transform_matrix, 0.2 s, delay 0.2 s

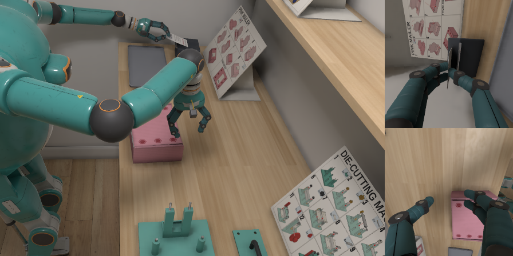R 540 -201 1001, 11 0 -99, -99 -3 -11, 58, tips 0 -38 145, 12 37 146, -12 37 147. L 586 595 931, 96 -9 -25, -25 3 -97, 0, tips 0 5 144, 12 -6 146, -12 -6 146. Base. Camera 292 -1074 1723, 22 75 -62, 97 -18 13
right matrix: 0.027 -0.994 0.106 0.540 -1.000 -0.026 0.004 -0.201 -0.002 -0.106 -0.994 1.001; gripper: 0.058; thumb: 0.000 -0.038 0.145; index: 0.012 0.037 0.146; middle: -0.012 0.037 0.147
left matrix: -0.096 -0.253 0.963 0.586 -0.995 0.027 -0.092 0.595 -0.003 -0.967 -0.255 0.931; gripper: 0.000; thumb: 0.000 0.005 0.144; index: 0.012 -0.006 0.146; middle: -0.012 -0.006 0.146
base: 0.000 0.000 0.000

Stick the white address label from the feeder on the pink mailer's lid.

right matrix: 0.026 -0.994 0.105 0.540 -1.000 -0.026 0.004 -0.201 -0.001 -0.105 -0.994 1.000; thumb: 0.000 -0.039 0.145; index: 0.012 0.038 0.146; middle: -0.012 0.038 0.147
left matrix: -0.104 -0.245 0.964 0.542 -0.995 0.028 -0.100 0.600 -0.003 -0.969 -0.246 0.986; thumb: 0.000 -0.013 0.134; index: 0.012 0.010 0.138; middle: -0.012 0.011 0.137
